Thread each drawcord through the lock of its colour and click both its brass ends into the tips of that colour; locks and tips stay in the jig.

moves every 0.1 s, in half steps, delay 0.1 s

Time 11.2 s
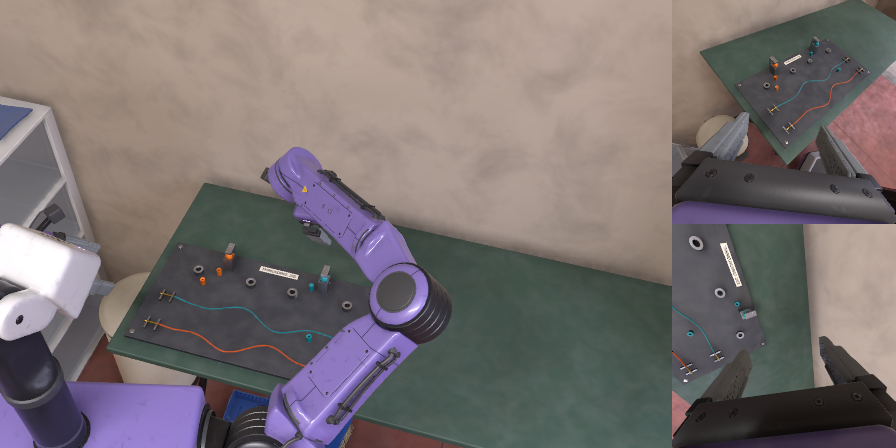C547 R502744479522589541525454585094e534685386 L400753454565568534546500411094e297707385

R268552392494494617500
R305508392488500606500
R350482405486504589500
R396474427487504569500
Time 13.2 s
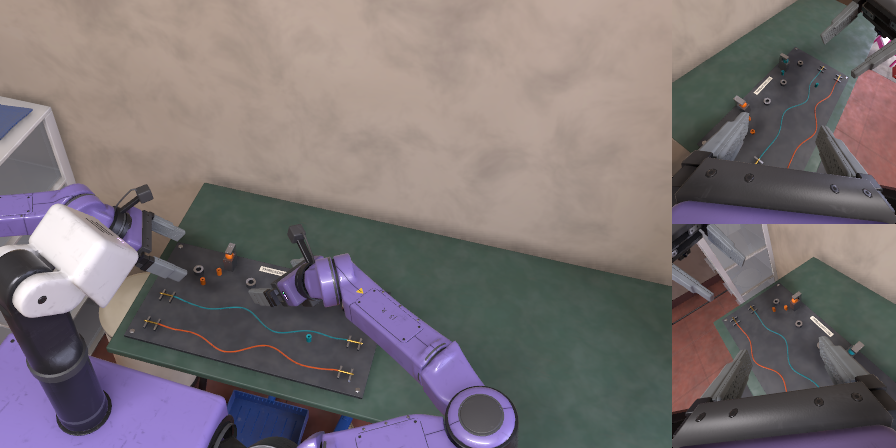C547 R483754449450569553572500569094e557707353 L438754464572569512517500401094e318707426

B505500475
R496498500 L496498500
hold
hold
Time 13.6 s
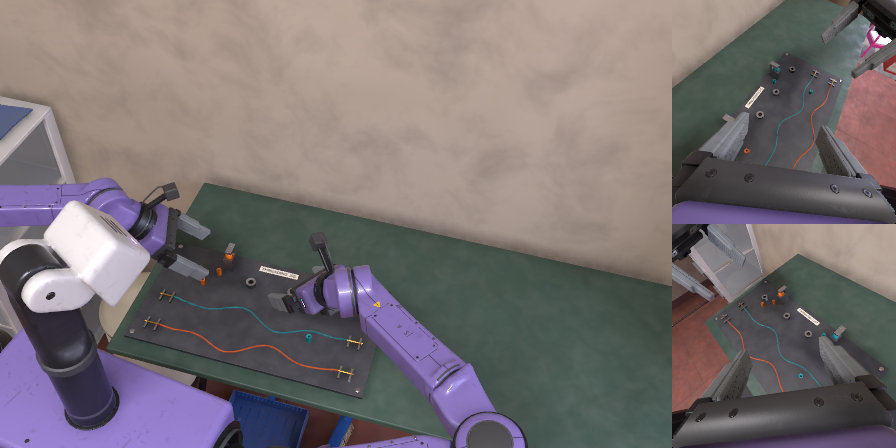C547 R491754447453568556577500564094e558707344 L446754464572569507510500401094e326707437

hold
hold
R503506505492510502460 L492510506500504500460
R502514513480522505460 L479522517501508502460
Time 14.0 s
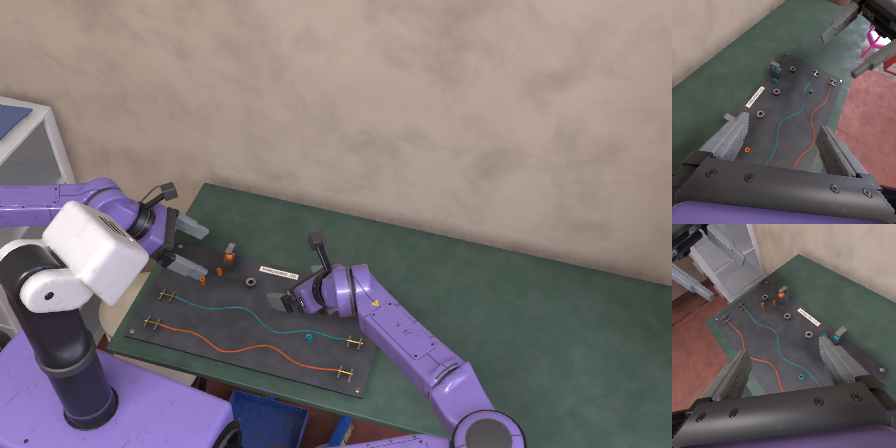C547 R490754447453569556577500564091e558707344 L446753465573568507510500401094e326707437

R502526526464544509460 L460542536499516503460
R504538538449564514470 L444562550500524504460
R506548553436588516500 L426580566500532504465
R506556562429604515500 L416592573500536504500
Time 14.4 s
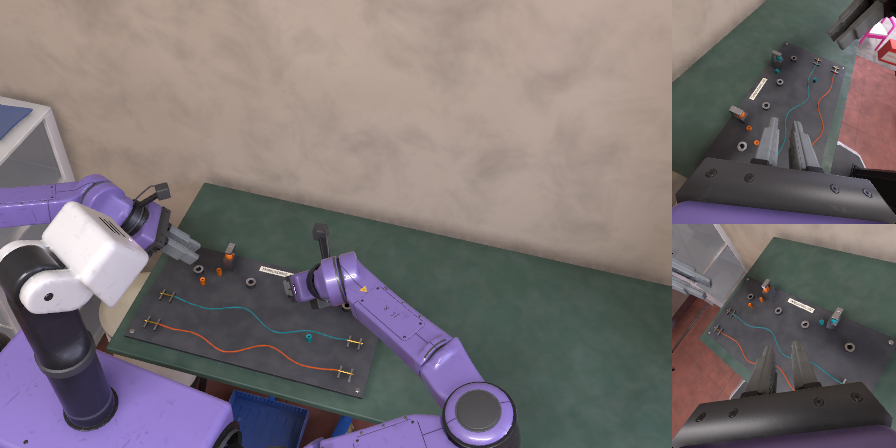C547 R491757450461576552588514545024e556702352 L440759469572569502502500400019e324711436

R507558568432618512500 L416596573501536502500
R505560569438624506500 L425594564501532502500
R508560570446630500500 L442584549500524500500
R508562570454632494500 L461568533501518502500
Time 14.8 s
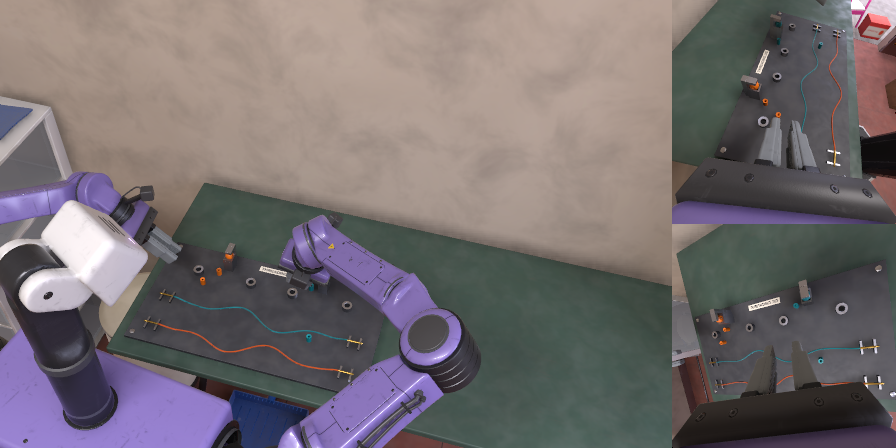C547 R492769463487594532590525464024e543693374 L425777483569571486480500402014e324717438

R507564568464626487500 L479548517
R506568562471616483500 L490530507
R504566549480592483500 L498516501
R504560536488568486500
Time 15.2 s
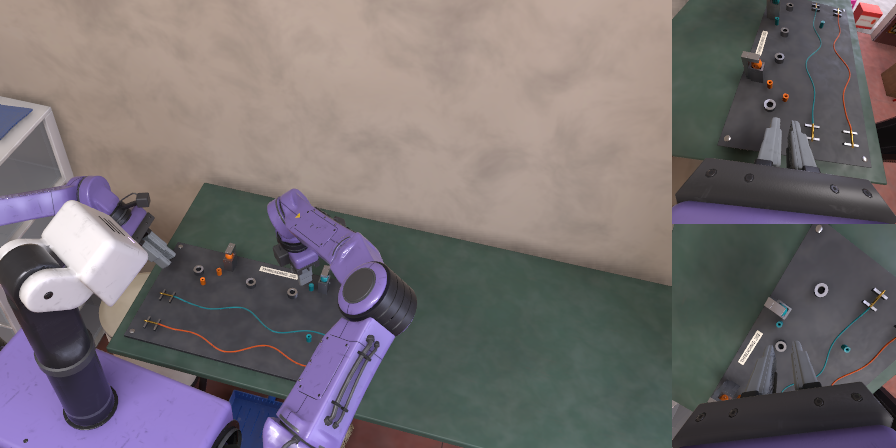C547 R493780475510599511542506409024e523695395 L421786486568571481474500403014e327720440

R502546521496538491500 L502500499
R503534510497518495500
R502518504499506498500
hold
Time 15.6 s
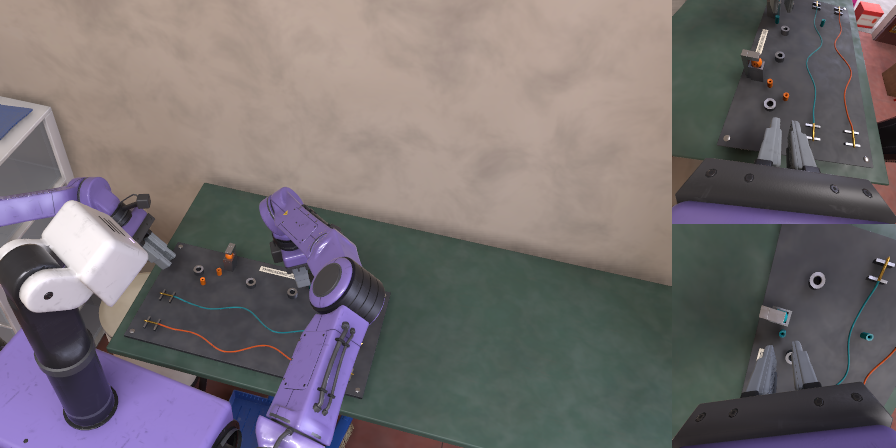C547 R493788478517599503520500402024e513702404 L421786486568571482474500403014e327720440

hold
hold
R506510499500500500497
R511520499500500500497
R516532501
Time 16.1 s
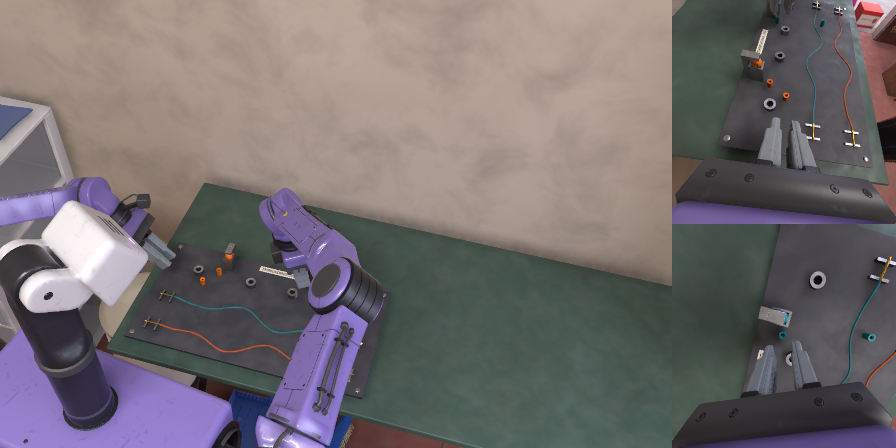C547 R494789478517598503519500402021e512703404 L421786486568571482474500403014e327720440

R516538501
R512534501
R506526499
hold
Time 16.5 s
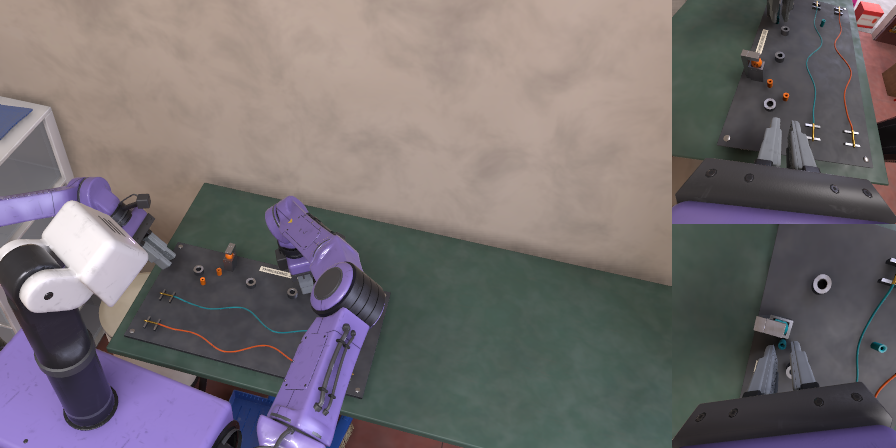C547 R496795478517598503519499402021e513707405 L421786486568571482474500403014e327720440

R500506500503500501479
hold
hold
hold
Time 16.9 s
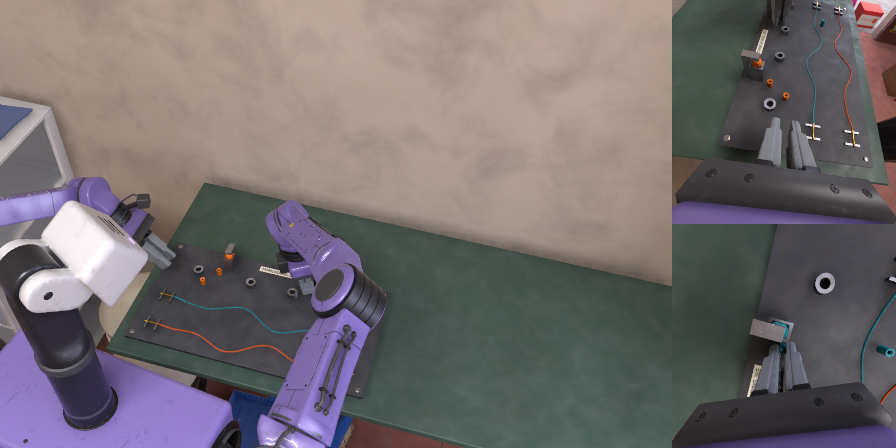C547 R496797479517599504519501402010e514708405 L421786486568571482474500403014e327720440

R500498500
R500492500
R501486497
R501480488
R501478475
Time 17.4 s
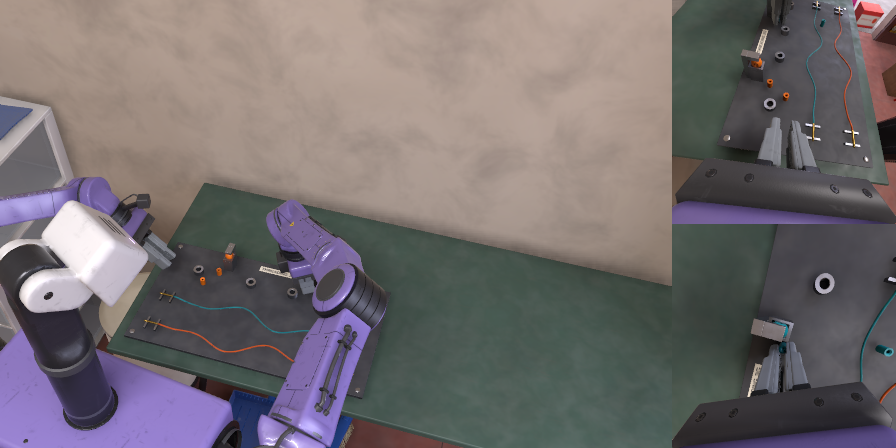C547 R496796479517599504519501402010e514707404 L421786486568571482474500403014e327720440

R501484462e518464482
R501496453
R503510461
R500518473
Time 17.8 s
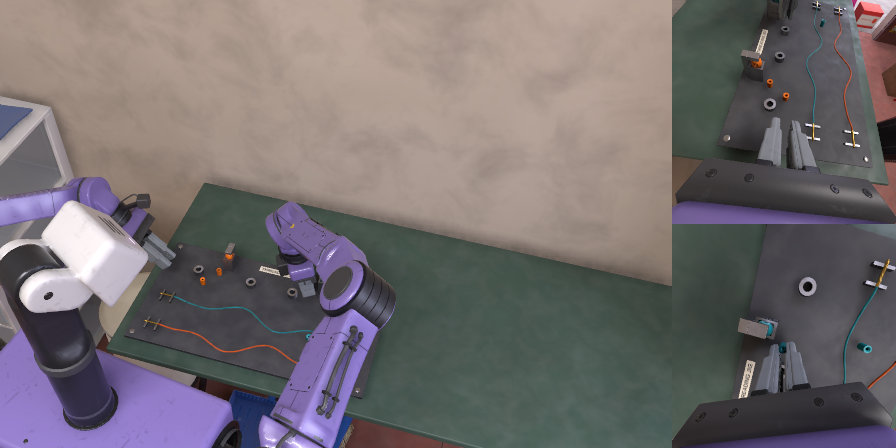C547 R497793473517598504519501402010e517701401 L421786486568571482474500403014e327720440

R501520488
R500518496
hold
R500504500500500500512
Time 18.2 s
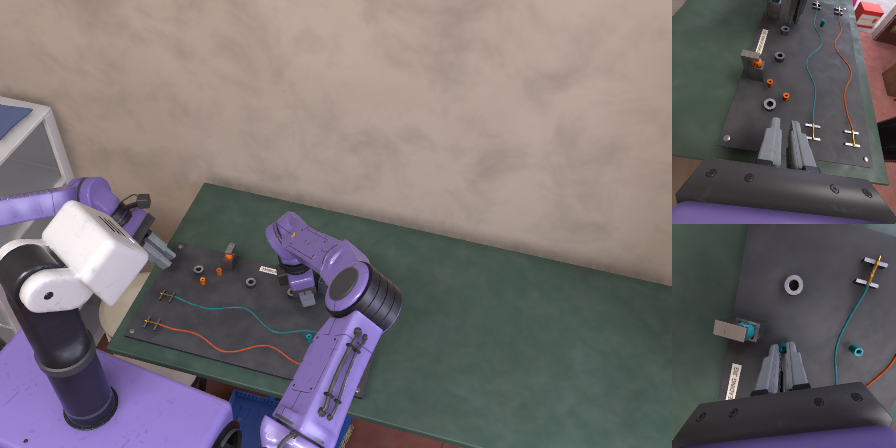C547 R497796470517599504519501402010e519701401 L421786486568571482474500403014e327720440

R500500500
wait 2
R500498500 L500498500
R500492500 L500486500
R500484500 L500472500
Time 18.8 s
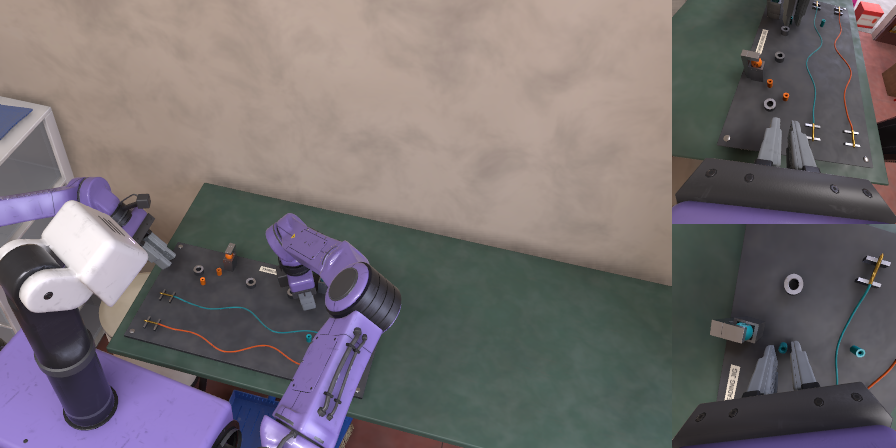C547 R497797470517599504519501402022e518702401 L421786486568571482474500403014e327720440

R499468498 L500460500
R501452493500502500492 L501458497
R508430485498506501500 L501474497499500498500
R519416475499514503500 L499494498
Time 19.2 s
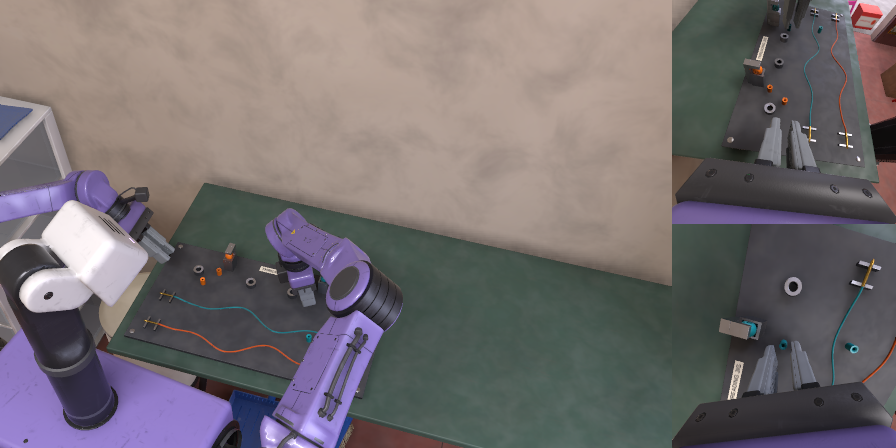C547 R497793470517599504519501402022e519699400 L421781486568571482474500403014e326718439

R537410457500524504500 L500522500
R550418439501532506500 L500540500
R564448421500540509500 L502542499
R569484414498546510500 L502530499
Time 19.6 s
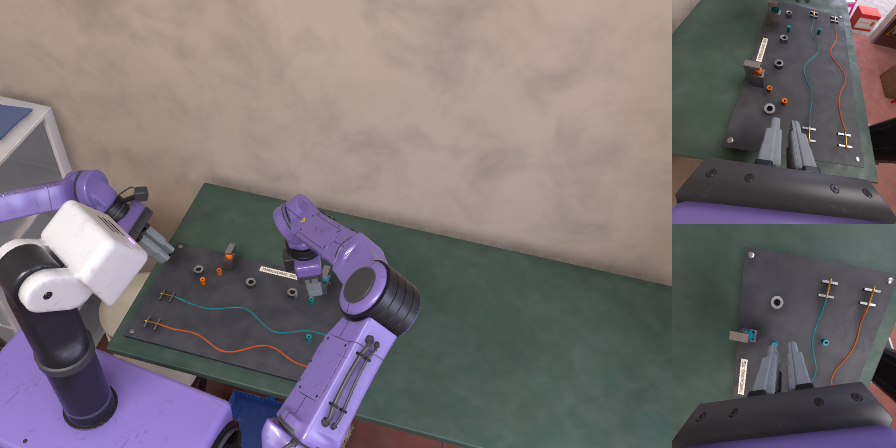C547 R502778463515599503507502400014e525690391 L421782486568570481474500403014e326719440

R567528420498544510500
R557556431497538508500
R542570450498528505500
R526566467499518503500
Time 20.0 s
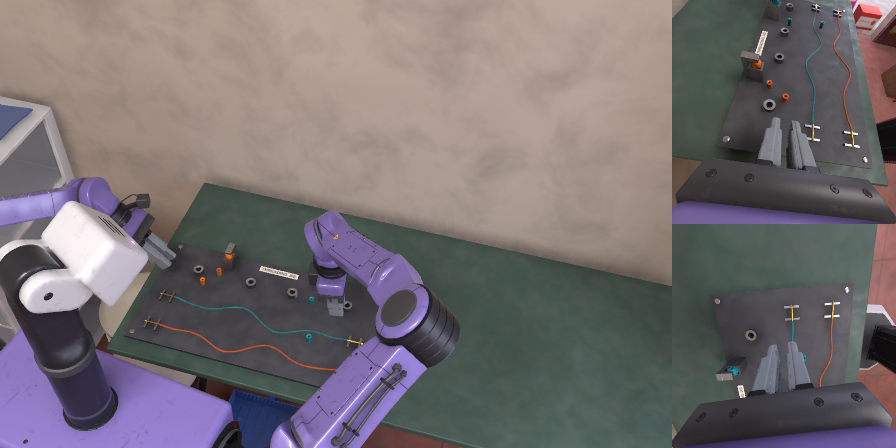C547 R513779450510600500482501402014e536688380 L421786486569570481474500403014e327720440

R512550483
R505532493
R501516497
hold
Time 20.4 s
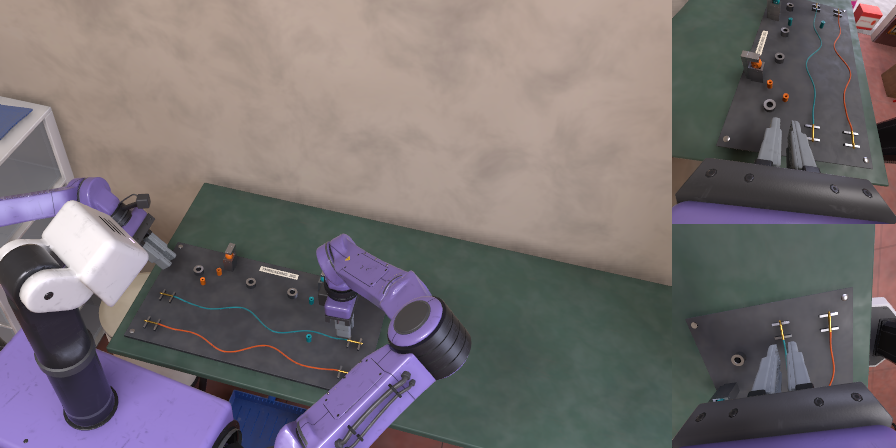C547 R516788446508600498474501403014e540692379 L421786486568570482474500403014e327720440

R500502500 L500500500
hold
hold
R500510500 L500504487
R500520500498502501500 L500510469
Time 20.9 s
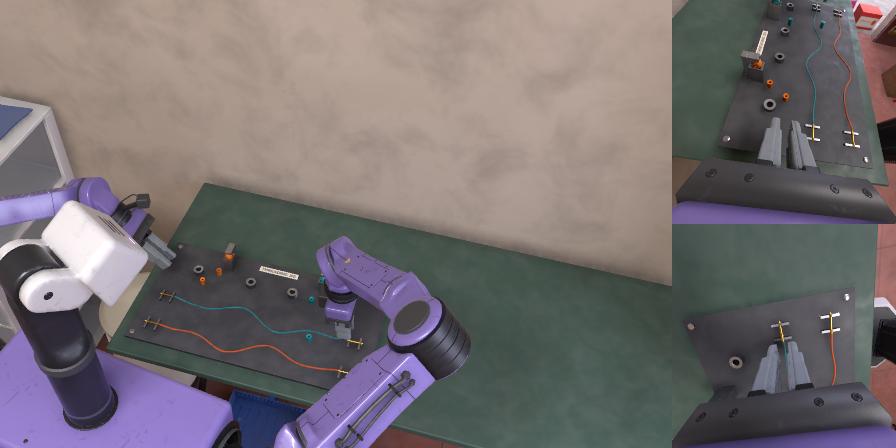C547 R516789445508600498474501403014e540693379 L421786486569570482474500403014e327720440

R500534500 L498518443
R500538500 L498524429
R501532502499500498500 L497530432500502500500
R501522502 L499534449
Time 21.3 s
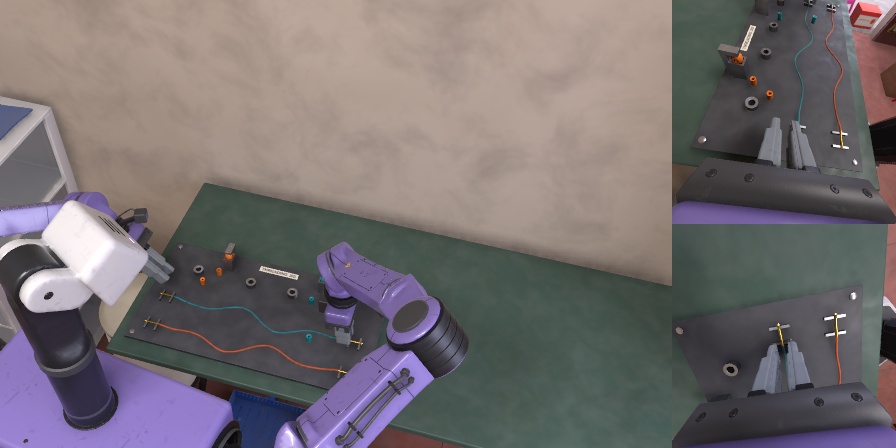C547 R516795446508600497474499404014e540695381 L421789476568571482474500403014e323721437

L499528471
R500504500 L498520487
L498510496
R500500500500500500486 L500504500501500502486
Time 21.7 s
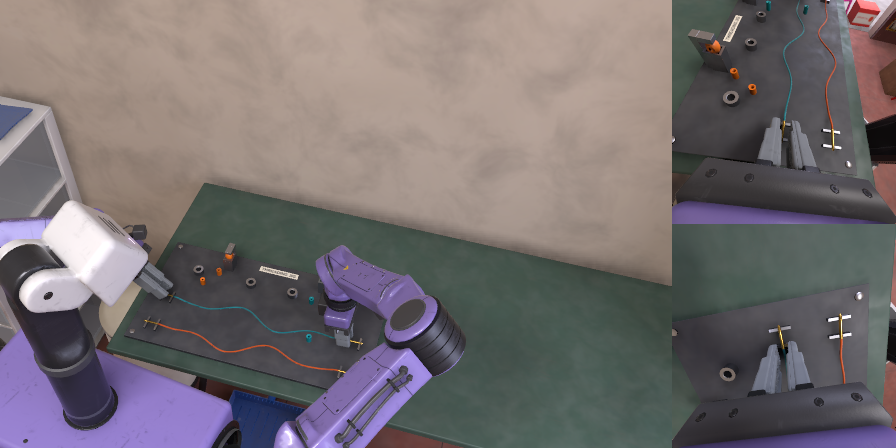C547 R516797446509600497474499404014e539697382 L421794471568571481473500404014e321722435

hold
hold
L500500500
hold
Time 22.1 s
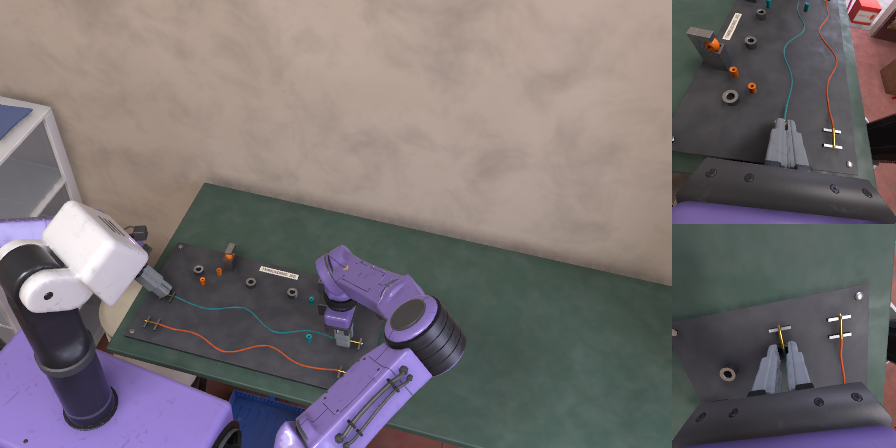C547 R516797446509600497474499404014e539697382 L421794471568571481473500404003e321722435

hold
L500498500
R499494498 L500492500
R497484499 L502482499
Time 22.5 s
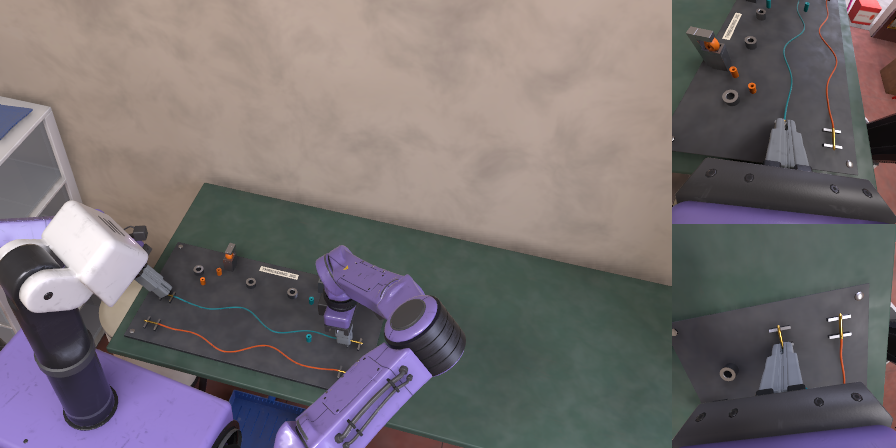C547 R516797446509600497474499404002e539697382 L421794471568571481473500404003e321722435

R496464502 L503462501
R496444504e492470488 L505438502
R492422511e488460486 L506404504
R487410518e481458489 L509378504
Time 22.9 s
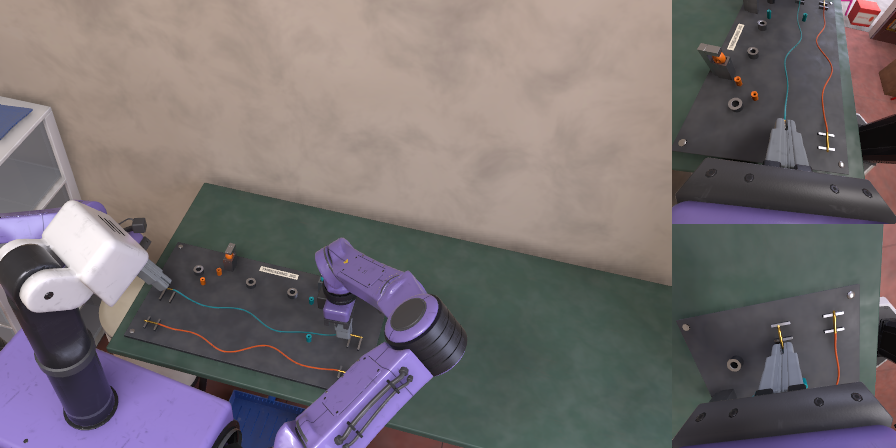C547 R516790446509600497474500404003e539694381 L421787472568571482474500404003e320721434

R475410535 L513354507
R463420552 L516344505
R447440573 L521336505
R436460588 L525336505
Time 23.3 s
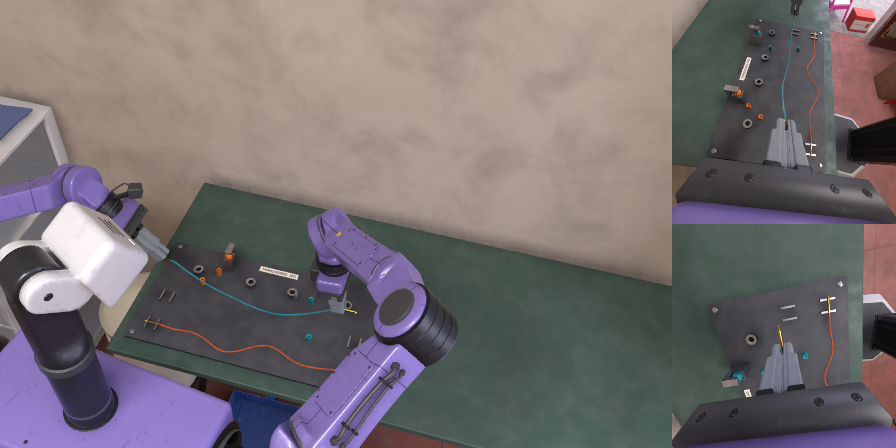C547 R511775453509600497474500404002e535688381 L423762473568571482474500403003e319717433

R427484595 L533338508
R424506598 L541344511
R427532597 L552352514
R434552591 L560362517
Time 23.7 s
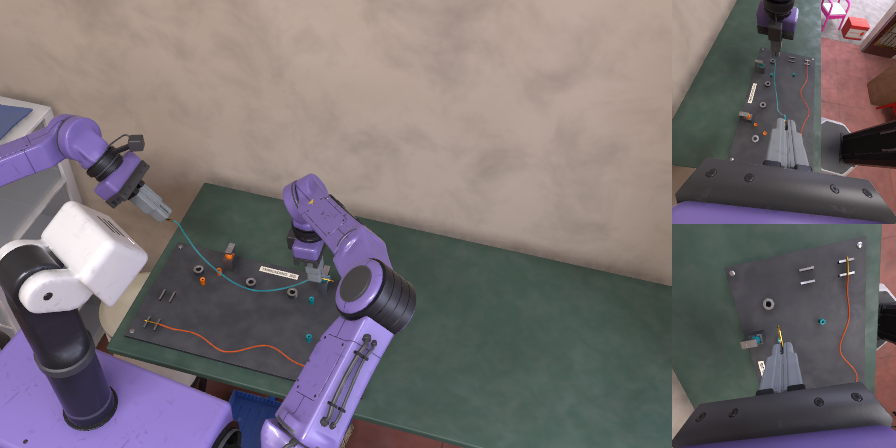C547 R499772469509600496474498404002e522691394 L429734474568571481474500404003e323708435

R451566576 L563382518
R470568560 L560404517
R493562539 L548434512
R509550522 L534458505
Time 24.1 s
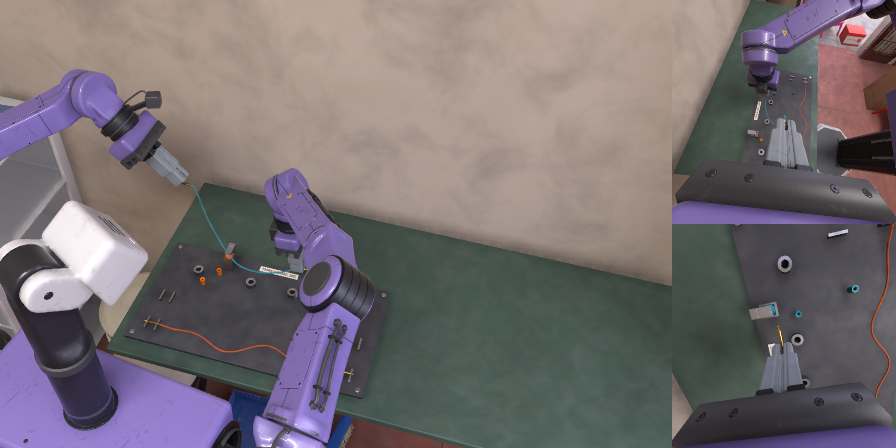C547 R491782480509600496474498404002e509703405 L438716477567571481473500404003e335697440

R515532508 L521478503
R514516502 L512490501
hold
R504502500
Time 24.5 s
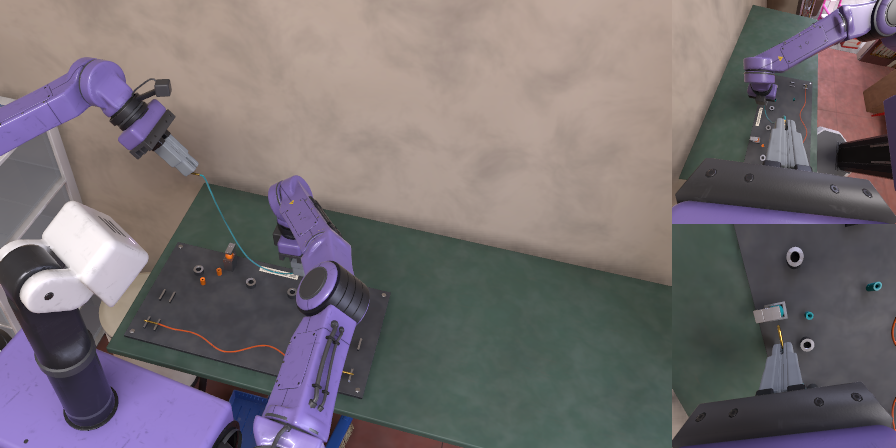C547 R492788483508600497474499404002e507709407 L443710478568571481473500404003e340694442

hold
hold
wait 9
L502500499
R503500496503498501500 L504500498
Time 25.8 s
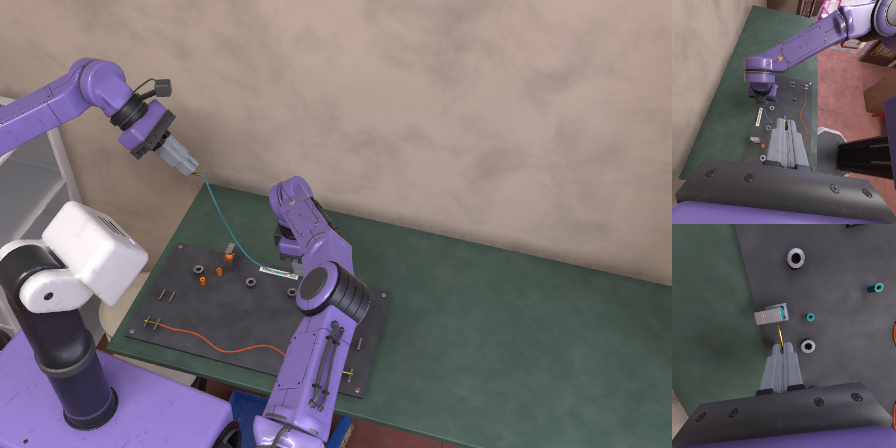C547 R493789483509600497474499404002e508709407 L443710478568571481474500404003e340694442

R505500497 L505502497
R509498496 L510502497
R512498496 L512504496
R513500496 L512504496
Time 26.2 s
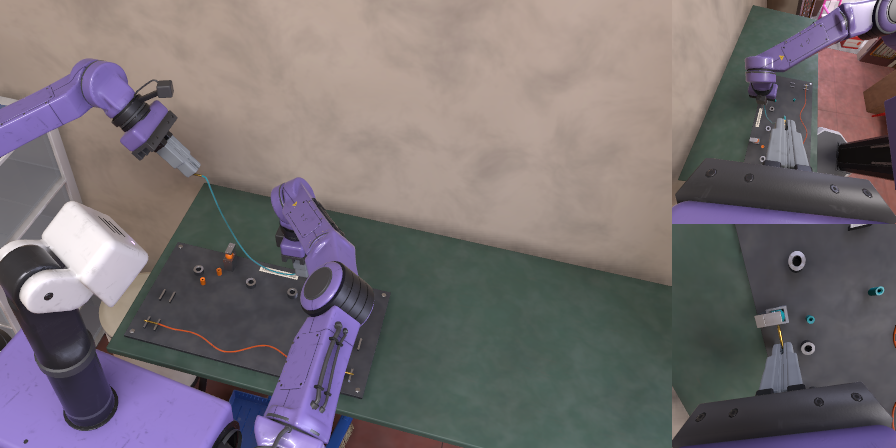C547 R494788483508600498474500403002e509708406 L444711478568571481474500404003e340694442

R513500496 L512504496
R512500496 L513502496
R512500496 L513502496
R512500496 L513502496
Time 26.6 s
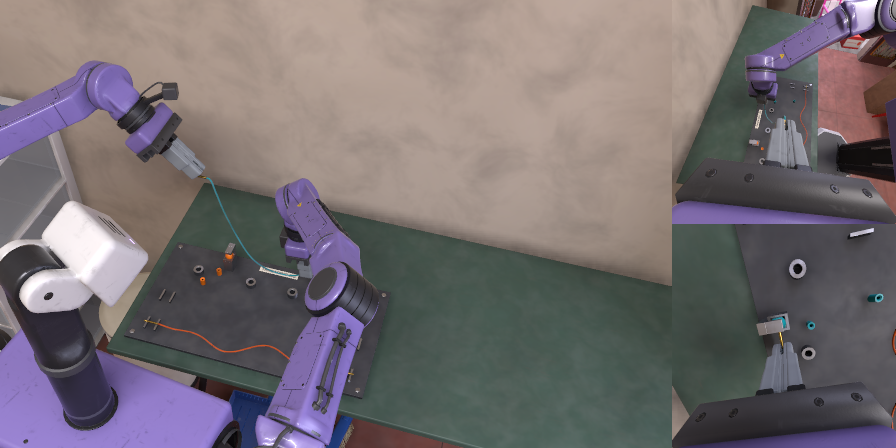C547 R496788482508600498474500403002e511708406 L446711477568571481474500404003e341694443

R513500496 L513504496
R513500496 L513504496
R513500496 L512504496
R513500496 L512504496
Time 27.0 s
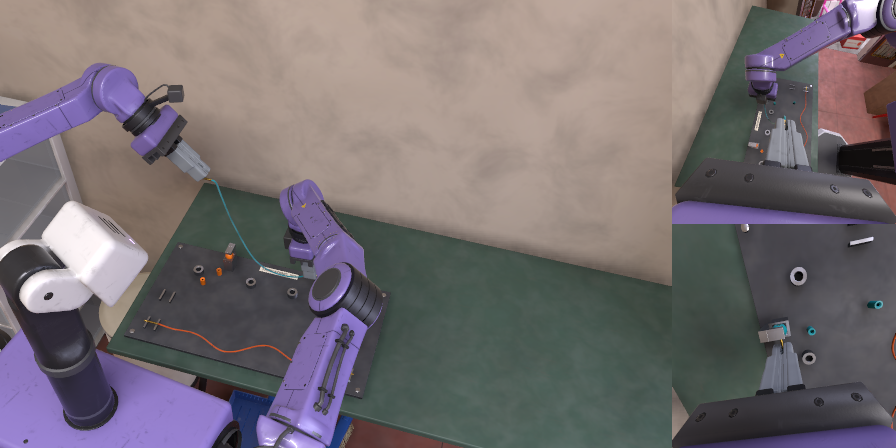C547 R498789482508600498474500403002e512707405 L449712477568571481474500404003e343694443

R510500497 L510502497
hold
L504500498
hold
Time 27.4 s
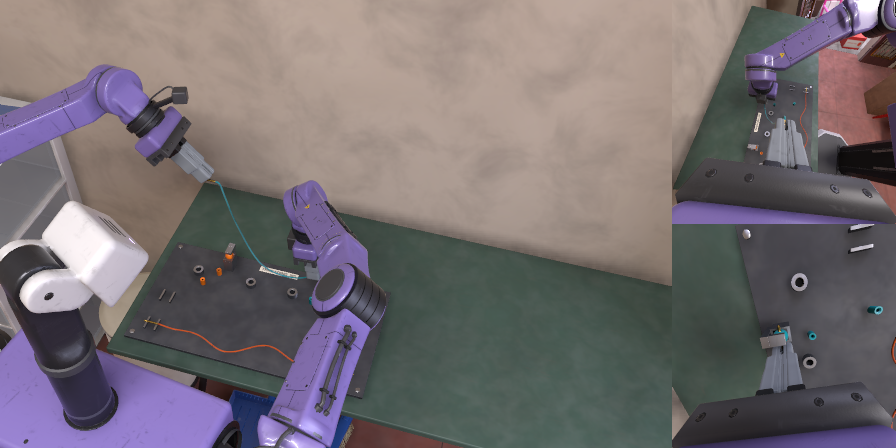C547 R500789481508600498474500403002e513707405 L450712476568571481474500404003e344693444

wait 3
R500498500500500500512
hold
hold
R500500500
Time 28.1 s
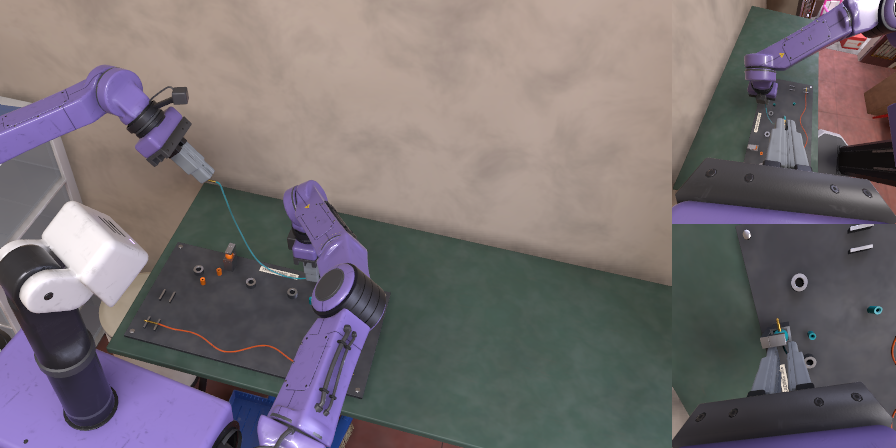C547 R500788481508600498474500403014e513707405 L450712476568571481474500404003e344693444

R500486500
R496462500
R502446499502500504512
R515452495502500508500
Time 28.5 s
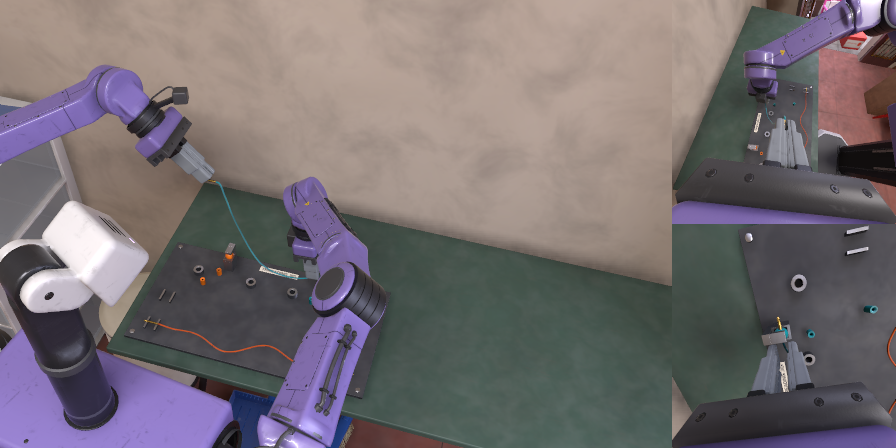C547 R500786481508600498474500403014e513706404 L450712476568571481474500404003e344693444

R543472488504500516500
R572492480504500522500
R577516480505500524500
R551538486505502520500
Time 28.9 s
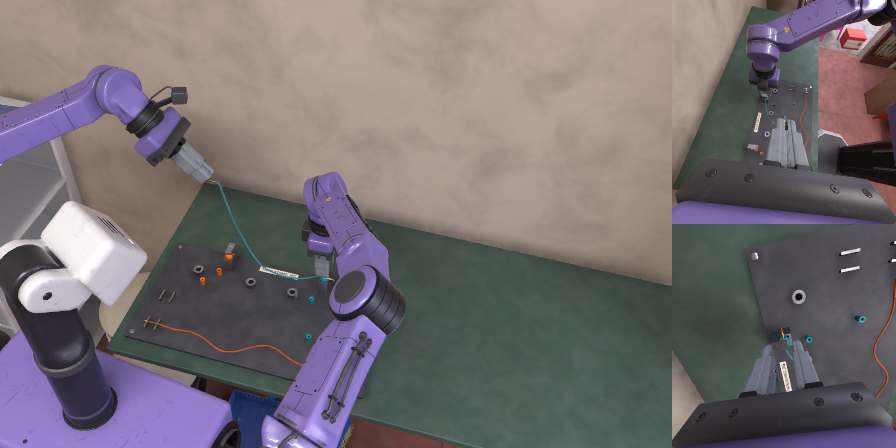C547 R507780479499600501474500403026e520703400 L450712476568571481474500404003e344693444

R517548494502500513500
R496540500
R492526502 L496500502
R496514502
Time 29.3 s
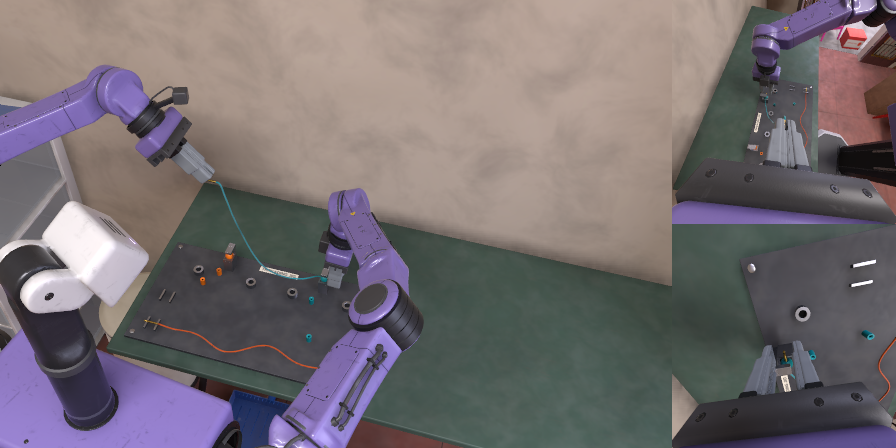C547 R511787478491600502474500403026e527707397 L451712476568571481474500404003e344693444

hold
hold
hold
hold
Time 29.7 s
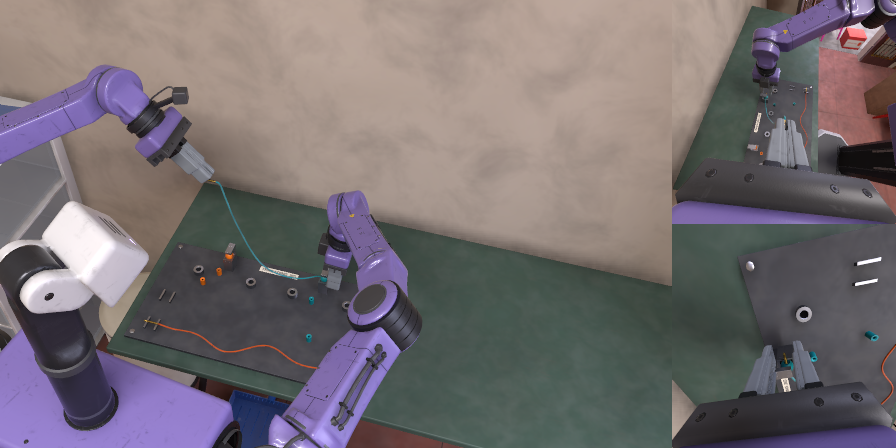C547 R511789478491600502474500403026e527708398 L450712476568571481474500404003e344693444

R497500499500500500474
hold
R500500500
hold
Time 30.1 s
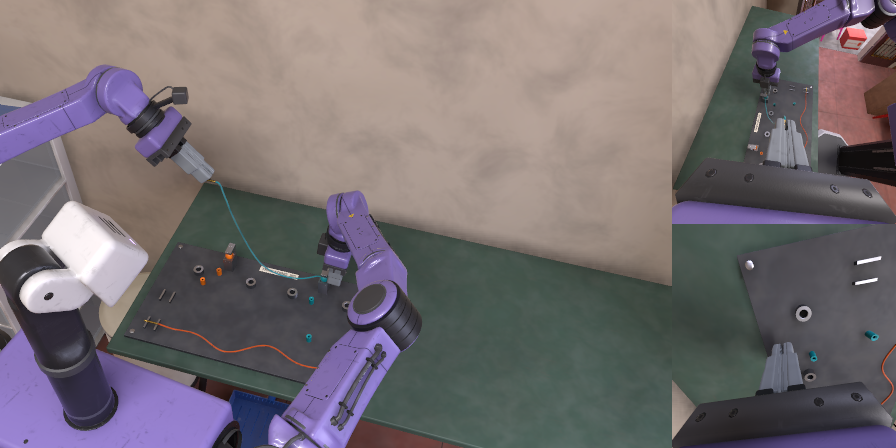C547 R511789478491600502474500403002e527708398 L450712476568571481474500404003e344693444

R504500498 L502502499
R512500496 L504508498
R523500493 L508518498
R539500489e514494488 L513528496499500498500
R551498486 L518536496
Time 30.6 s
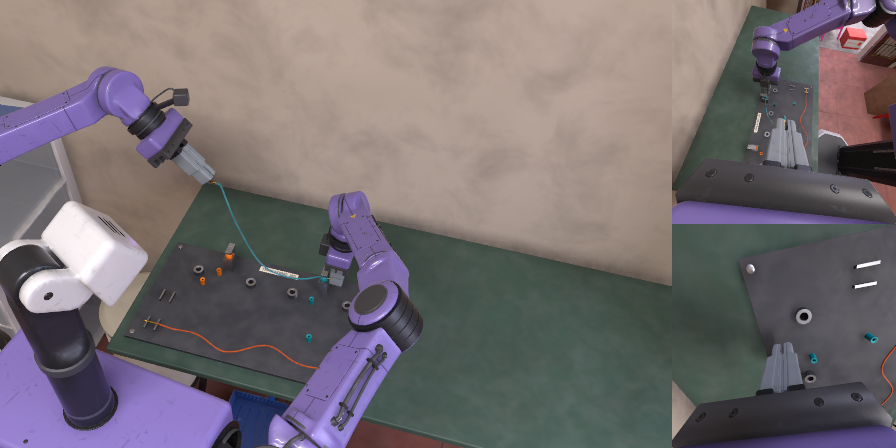C547 R512789478492600502474500403002e528708397 L451714476568571481473500404003e344694444

R558494482 L522544496501498497500
R562484476 L526556498
R567472469 L531570500
R568458462 L536584505
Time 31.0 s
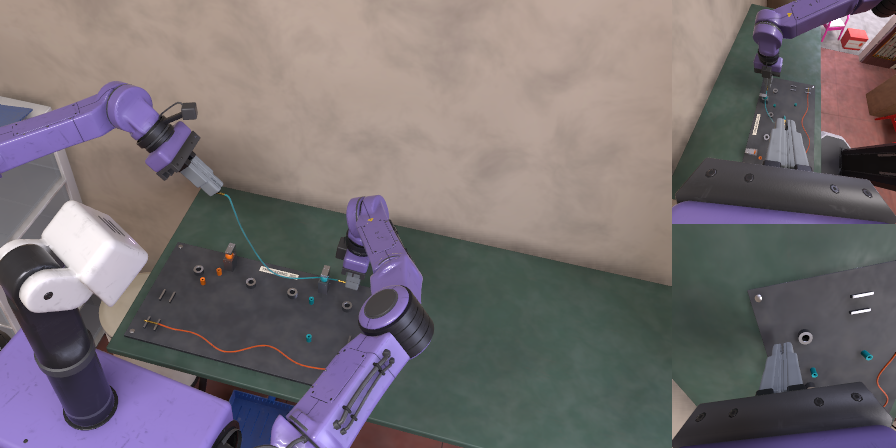C547 R522788475491600502474500403002e532707394 L454721475569570482474500403003e344696445

R567450455 L539594507
R560444446 L540598509
R550446435 L538598508
R534450420 L532592511
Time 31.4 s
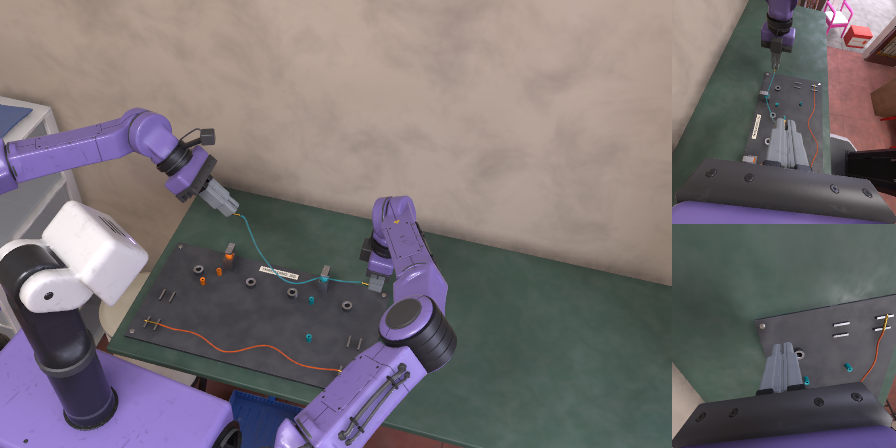C547 R532781469492600503474500403002e539702386 L460734476569570482474500403003e348701449

R516456407 L527588509
R500470402 L522578509
R485488407 L519568506
R472520427 L514550506
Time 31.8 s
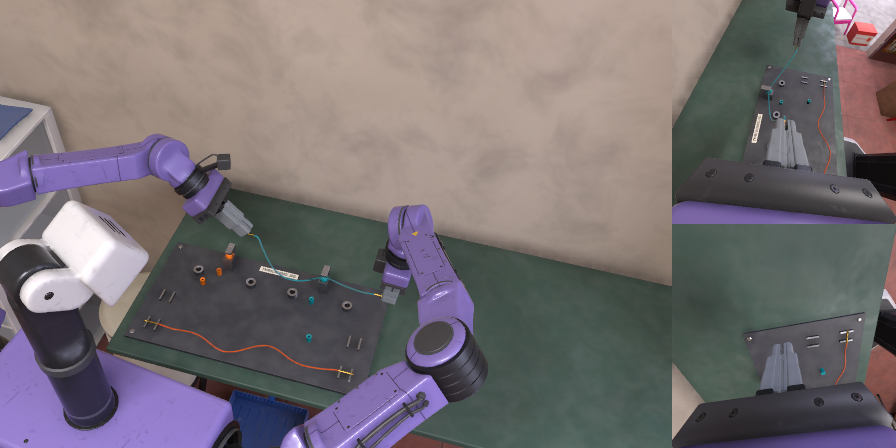C547 R538772453492600503474501403002e547695370 L466752478569570482474500403003e353707452

R460556451 L509534504
R454586474
R457602490 L503506501
R467596496
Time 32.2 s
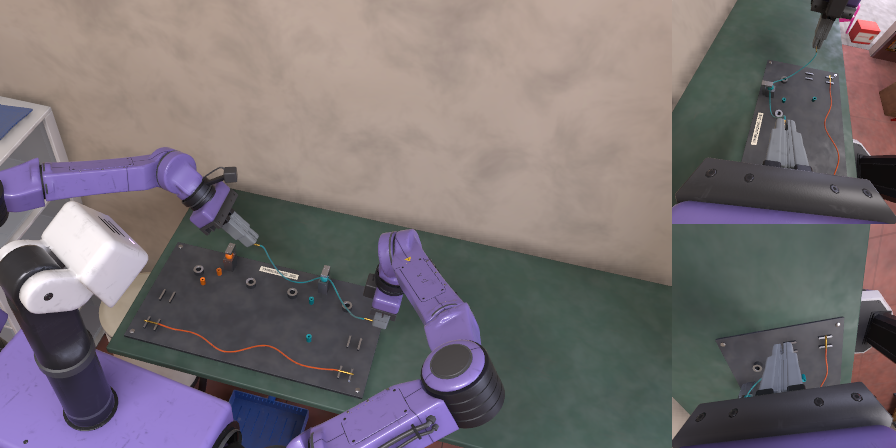C547 R532779443492600502474500403002e550696364 L468759479569570482474501403003e355710453

R480582501 L500500500
R491558500
R496536500
R498518501
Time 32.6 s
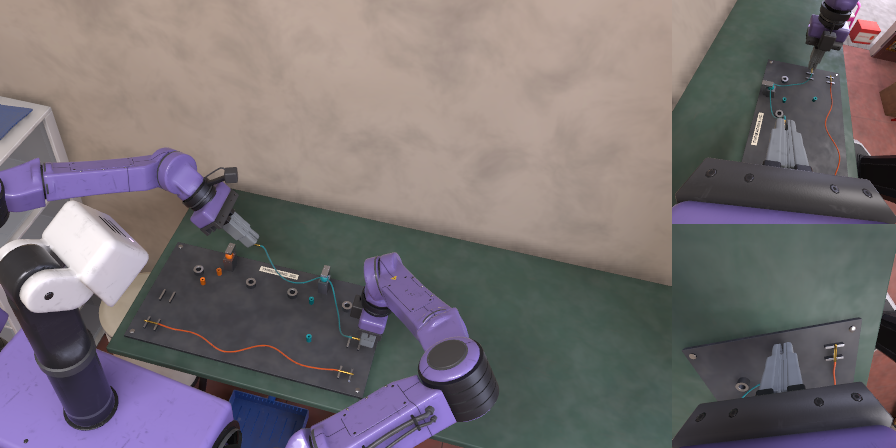C547 R528793443492600501474499403002e550702369 L469759479569570482474501403003e355710453

hold
R500502500
hold
hold
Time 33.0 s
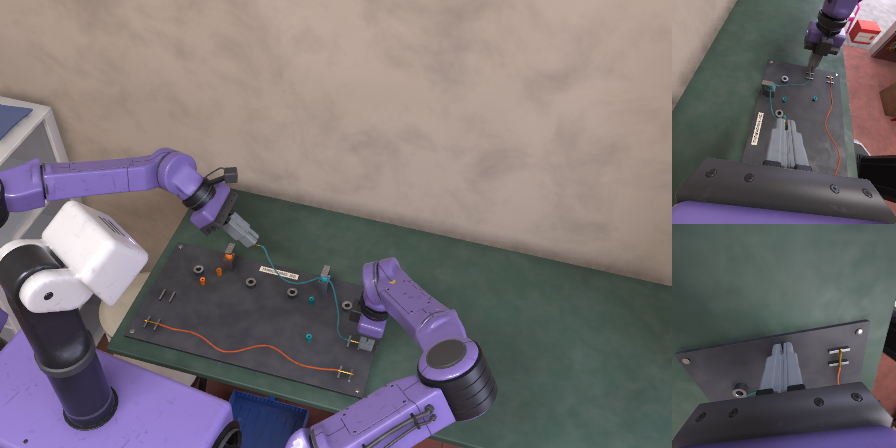C547 R527797443492600502474500403002e550703369 L468759479569570482474501403003e355710453

hold
hold
R500500500500500500512
hold
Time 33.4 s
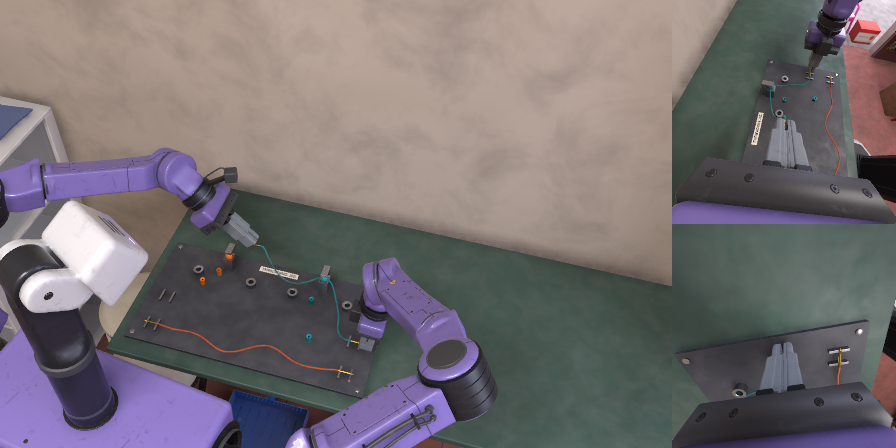C547 R527797443492600502474500403002e550703369 L468759479569570482474501403003e355710453

hold
hold
R500496500
R500488500
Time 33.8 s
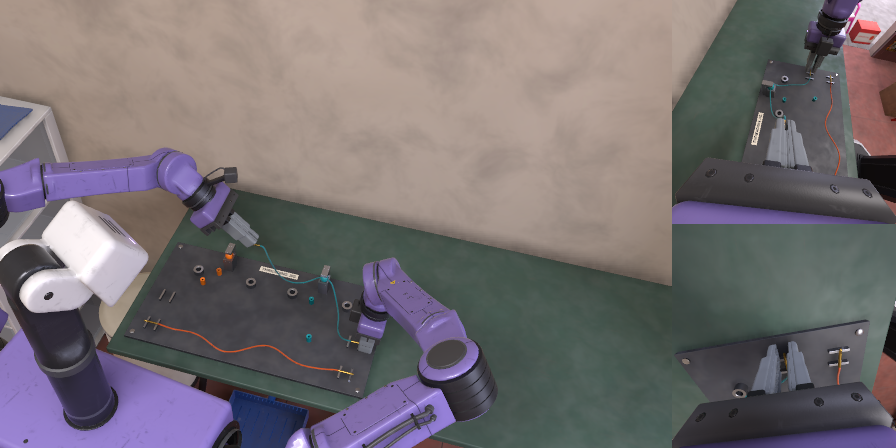C547 R527797443492600502474500403014e550703369 L468759479569570482474501403003e355710453

R496474502503494501504
R487452504506480504500
R476428510510458506500
R460404518514432511500
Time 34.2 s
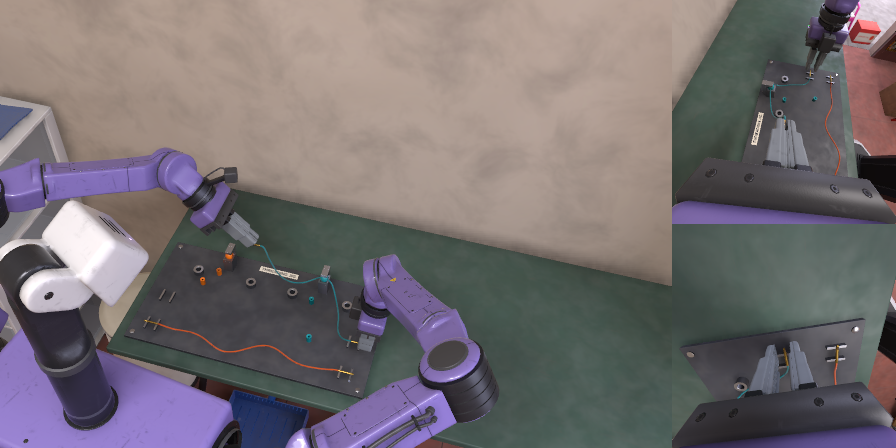C547 R527793443491600503478501402018e550702368 L468759479569570482474501403003e355710453

R448392526521408514500
R437392531529388517500
R432408534535376516500
R431430537541370515500
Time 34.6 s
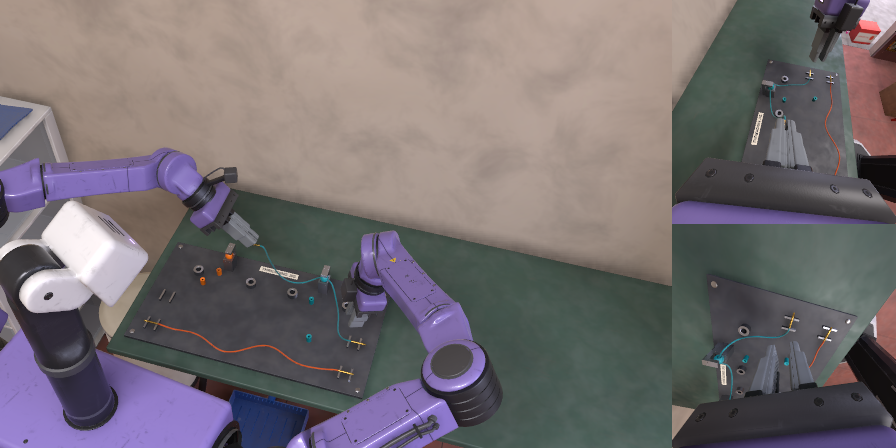C547 R519776447481598507526512404018e550698365 L468759479569570482474501403003e355710453

R433454540547370514500
R436474543552372514500
R438486546558374513500
R437494549565378510500
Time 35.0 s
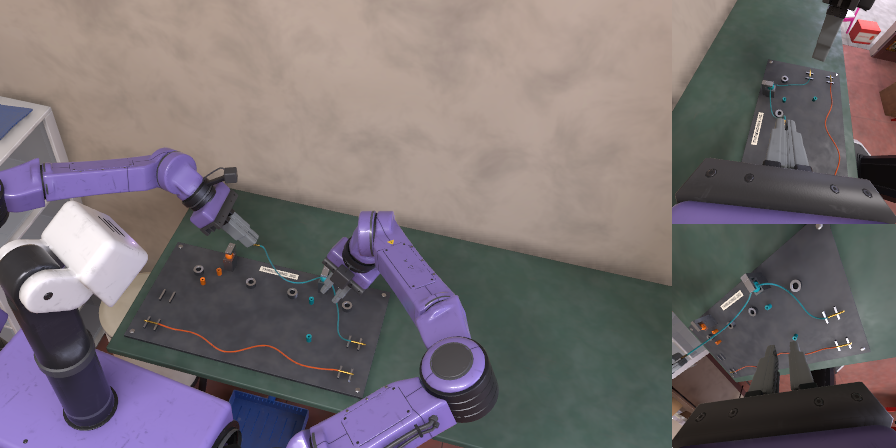C547 R507765453465593512581537455018e550700368 L468759479569570482474501403003e355710453

R435496553572380509500
R434494555576382509500
R434488560580386507500
R432478561583392505500
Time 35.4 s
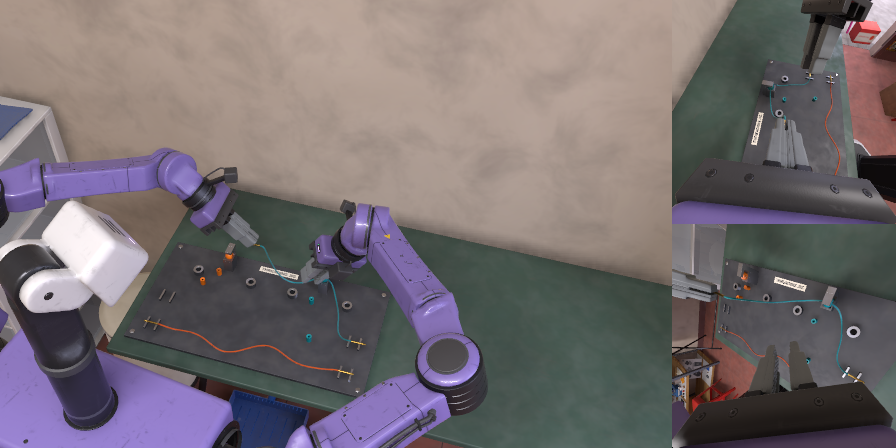C547 R496764462449585516583543536018e549707374 L468759479569570482474501403003e355710453

R433474558580404505500
R433478554570420505500
R437490545553440503500
R445502532535462503500
